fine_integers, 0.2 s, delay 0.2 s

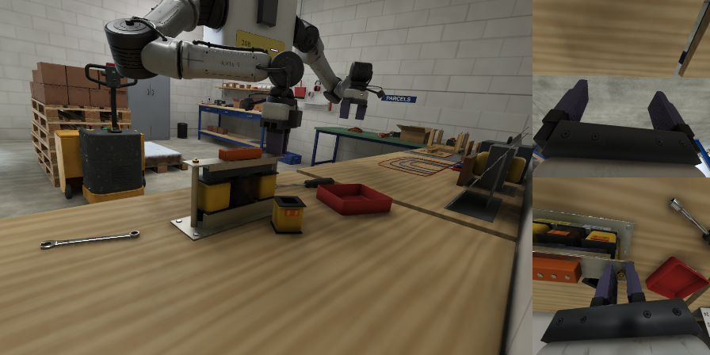R 472 -188 147, 0 0 -100, -46 89 0, 17. L 249 373 228, 0 0 -100, 0 -100 0, 94. Base. Camera 962 -583 252, -77 58 -27, 58 81 10
47240,-18846,14660,7428,-30512,-23,1700,24939,37343,22775,31412,1,-15,9400,0,0,0

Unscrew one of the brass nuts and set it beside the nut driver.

47253,-18828,14700,-7566,-30486,-47,1700,24940,37344,22778,31410,1,-14,9400,6,3,3
